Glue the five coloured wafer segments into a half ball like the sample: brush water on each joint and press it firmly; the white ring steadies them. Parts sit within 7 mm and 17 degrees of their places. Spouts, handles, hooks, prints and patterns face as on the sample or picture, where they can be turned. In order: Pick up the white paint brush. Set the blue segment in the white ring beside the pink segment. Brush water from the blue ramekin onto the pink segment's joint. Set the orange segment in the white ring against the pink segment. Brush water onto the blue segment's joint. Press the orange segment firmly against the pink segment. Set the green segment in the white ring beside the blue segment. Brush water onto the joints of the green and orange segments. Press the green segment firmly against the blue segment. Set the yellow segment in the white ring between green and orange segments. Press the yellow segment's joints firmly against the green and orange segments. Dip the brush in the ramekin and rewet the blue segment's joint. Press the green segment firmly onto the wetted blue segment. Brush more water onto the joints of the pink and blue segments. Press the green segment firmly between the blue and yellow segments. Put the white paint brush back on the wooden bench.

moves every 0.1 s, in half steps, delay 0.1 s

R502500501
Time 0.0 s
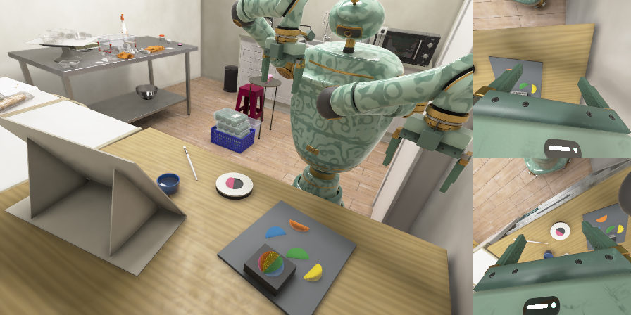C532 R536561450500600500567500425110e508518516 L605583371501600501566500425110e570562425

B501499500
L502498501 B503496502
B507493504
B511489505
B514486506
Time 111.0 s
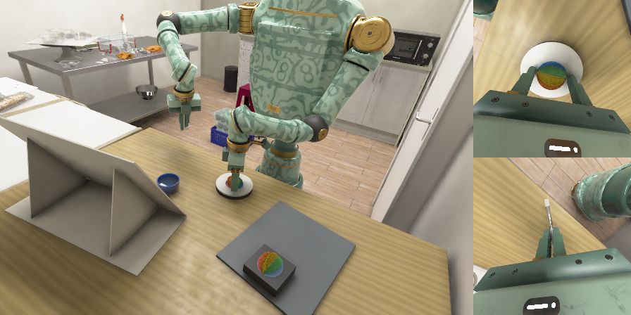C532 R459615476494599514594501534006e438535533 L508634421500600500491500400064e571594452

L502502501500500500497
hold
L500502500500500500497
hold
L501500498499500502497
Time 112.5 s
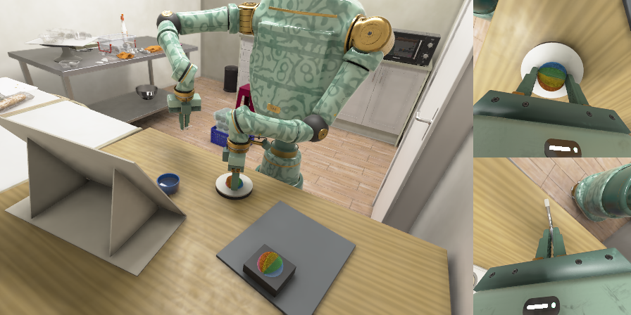C532 R459615477494599514594501534006e438535533 L508634421500600500491500400054e571595452

hold
L500500500500500500496
L500500500500500500509
L500498500
L500494500
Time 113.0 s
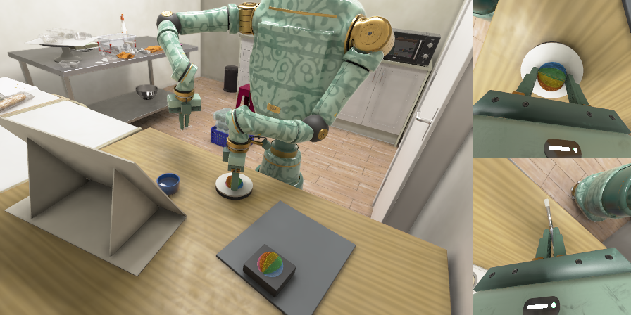C532 R459615477494599514594501534006e438535533 L508634421500600500491500400054e571595452

L500488500
L500486500
L500486500
L501490498
L501494498
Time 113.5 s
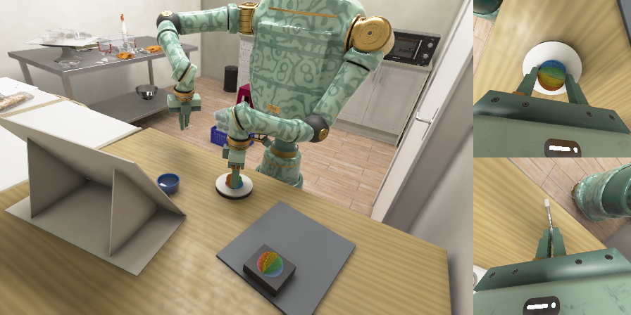C532 R458615476494599514594501534006e438535533 L508631421500600500491500400054e571594450

hold
hold
hold
hold
R499500494498490499500
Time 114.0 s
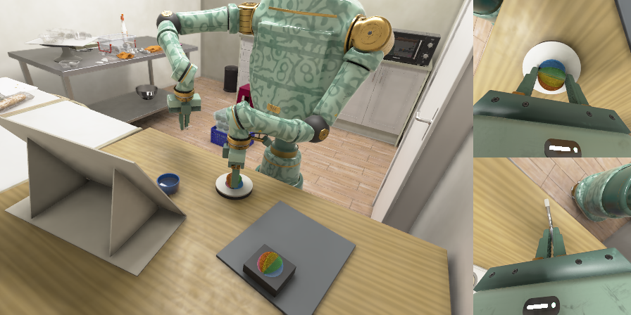C532 R458615476494599514594501534006e438535533 L508631421500600500491500400054e571594450

R499498487498478499500
R498496475498460499500
R497496465497442498500
R495496456497430498500
R495496453495426497500
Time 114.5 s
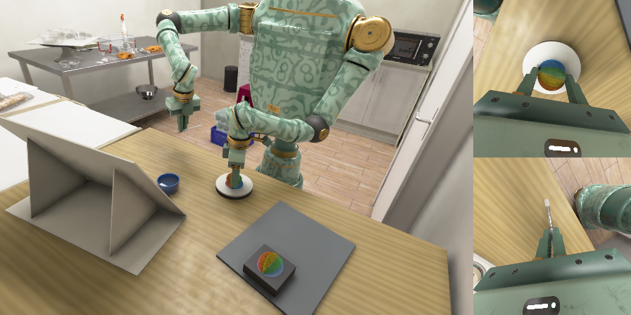C532 R458615470492599510577500564006e438533529 L508631421500600500491500400054e571594450

R496496455496426495500e507482471
R497496453498424496500 Le503500495
R496494452498424496500
R496494455498424496500 L502498501503498499500
R496494455498424496500 L499498502506498499500
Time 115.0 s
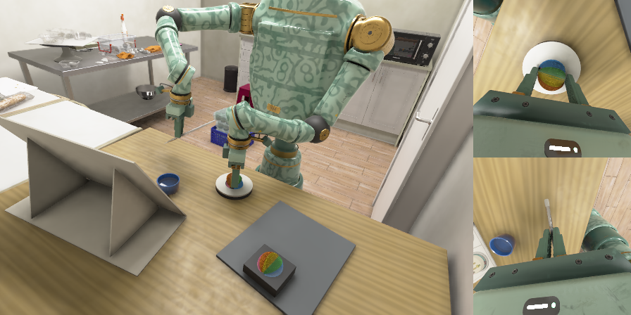C532 R457614458492600502518500598006e440530521 L508631421500600500491500400054e572594449

R498496456499424494500 L499498502507496497500
R498496456501424496500 L499496502509494497500
R498496456501424496500 L500496500512494496500
R498496456502424497500 L500498500513494494500
R495494456502424497500 L499498502513494494500
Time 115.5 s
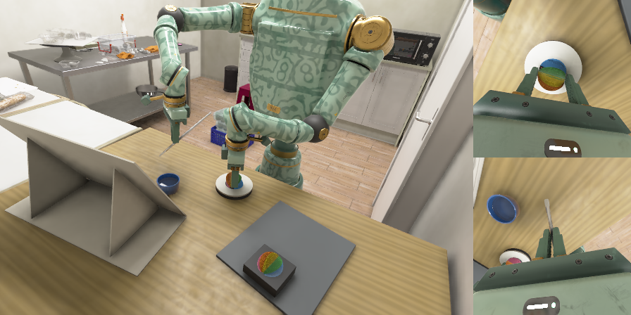C532 R456613444498600498444500583006e445528511 L508630421504599510497510401054e569592446

R497494457502424497500 L499496502513494494500
R497494457502424497500 L499496502513494494500
R497496457504424498500 L500496500513494494500
R497496457503424499500 L500496500512494496500
R496496459503424499500 L498496499509494497500
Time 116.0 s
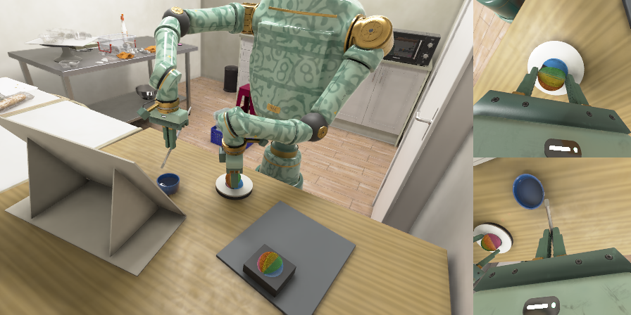C532 R455612434501600501406501534006e450529502 L507630422508597521502521402054e567589442

R496500462504428501500 L499498502508496495500
R496510469504442501500 L499498502507496497500
R496524476502458501500 L500498500
R499536487500476500500
R501544496499490502500
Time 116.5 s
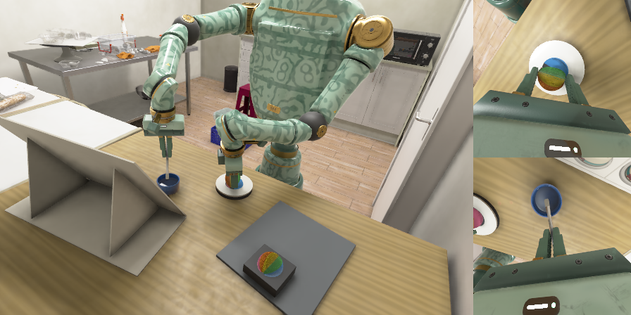C532 R454615425500600504401501483006e460533491 L507629421509596527506527404054e565587440

R500538500 L502500501501500498500
R500524500
R500510500500500500500
hold
hold
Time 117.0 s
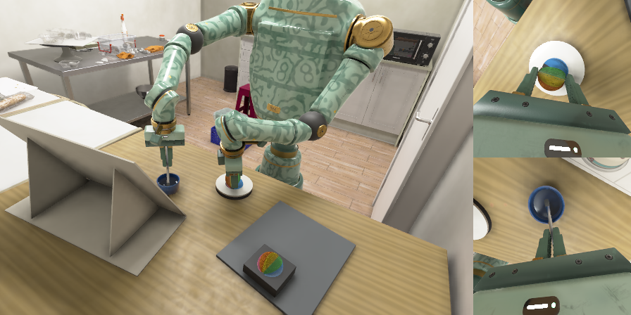C532 R454622425499600504402500480006e463539489 L507630421510596528506527404054e565587440

hold
R502488501
R502476501
R501460503
R506452506498502496500
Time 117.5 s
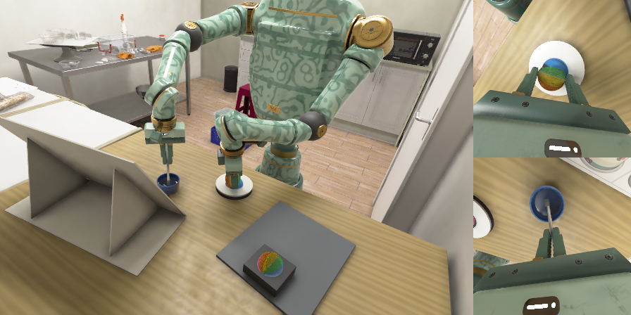C532 R454617425499600503402500480006e462535490 L507630421510596528506527404054e565587440

R521462516493506488500
R534482529489510481500
R548500541484516473500 L499498502
R559512545481520471500
R565518547478522469500
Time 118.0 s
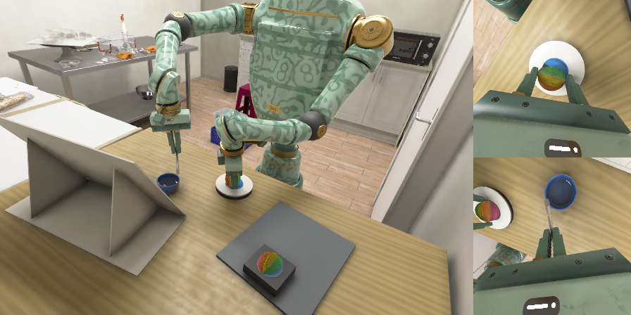C532 R464614433516598491402515491006e449533505 L507630422510596528506527404054e565587440

R568520546476522468500
R569520548475524469500
R572520547476526470500
R575522546475526472500
R576522545475526472500
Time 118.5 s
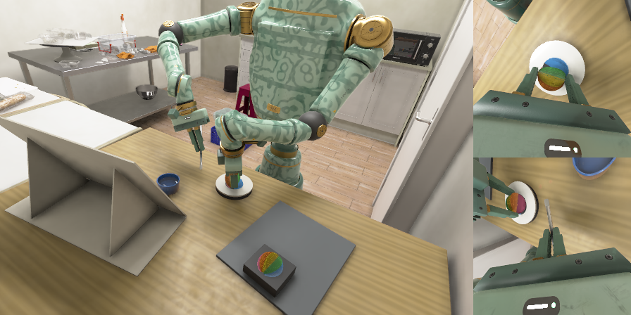C532 R482619445536586465409541506006e440544529 L507629422510596528506527404054e565587440

R578520541474528474500
R579520537476526477500
R575518520483520482500
R571518505490514489500
R566520490496506495500
